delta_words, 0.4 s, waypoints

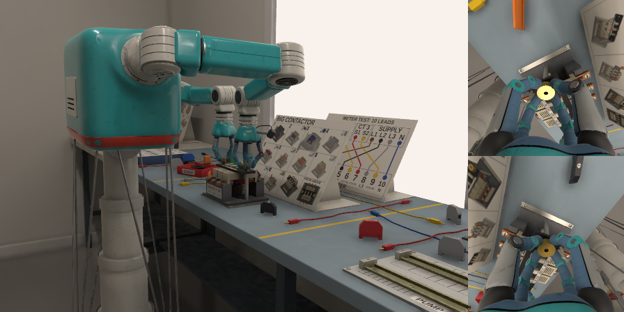R 43 253 1453, -1 100 0, -99 -1 -16, 22, tips 0 -17 123, 17 0 123, 0 18 123, -18 0 122. L -33 252 1585, 1 100 1, 67 -1 74, 21, tips 0 17 123, 18 0 123, 0 -17 123, -17 0 122. Base. Camera 381, 0 15 99, 100 0 0

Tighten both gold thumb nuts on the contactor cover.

R down 1 cw 51 close 15t500507497i488501495m500487495r511501495 L left 1 up 1 away 1 cw 51 close 15t500488494i484500492m499517491r514500493 B500500500
